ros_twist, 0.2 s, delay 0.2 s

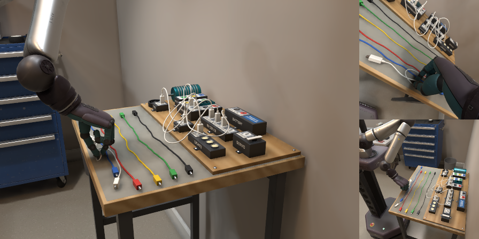R 372 -72 839, 0 0 -100, 100 0 0, 0, tips 15 39 124, 16 54 125, 6 43 69, -10 42 60, -21 40 55. Base. Camera 265 -842 1190, 36 87 -34, 92 -39 -2

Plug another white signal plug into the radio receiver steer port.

twist: {linear: {x: 0.000, y: 0.000, z: 0.000}, angular: {x: 0.00, y: 0.00, z: 0.00}}
gripper: {position: 0.009}
thumb: {thumb_x: 0.001, thumb_y: 0.010, thumb_z: 0.003}
index: {index_x: 0.002, index_y: -0.012, index_z: 0.001}
middle: {middle_x: 0.000, middle_y: 0.007, middle_z: 0.006}
ring: {ring_x: 0.000, ring_y: -0.001, ring_z: 0.007}
little: {little_x: 0.000, little_y: 0.000, little_z: 0.000}
cmd_vel: {linear: {x: 0.000, y: 0.000}, angular: {z: 0.00}}
